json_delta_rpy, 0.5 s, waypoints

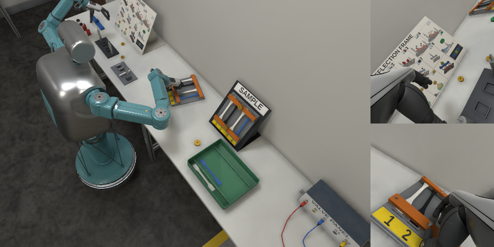R 547 -217 33, 6 8 -100, 95 -32 3, 16, tips 17 25 107, 17 69 108, 7 43 74. L 428 503 172, 0 0 -100, -94 33 0, 96, tips 15 12 123, 21 -106 124, 4 -106 125. Base. Camera -34 -1134 1281, 32 45 -83, 81 -59 0

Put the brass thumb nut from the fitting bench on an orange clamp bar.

{"right": {"position": {"x": -28.6, "y": -18.9, "z": 22.2}, "rotation": {"roll": -1.1, "pitch": 0.2, "yaw": 14.3}, "grip": 0.22, "thumb": {"thumb_x": 0.0, "thumb_y": -3.0, "thumb_z": 0.0}, "index": {"index_x": 0.0, "index_y": 3.0, "index_z": 0.0}, "middle": {"middle_x": 0.0, "middle_y": 0.2, "middle_z": -0.6}}, "left": {"position": {"x": -0.1, "y": 0.0, "z": 0.1}, "rotation": {"roll": -0.1, "pitch": 0.0, "yaw": -0.4}}, "base": {"forward": 0.1, "left": -0.2, "turn_left": 0.0}}
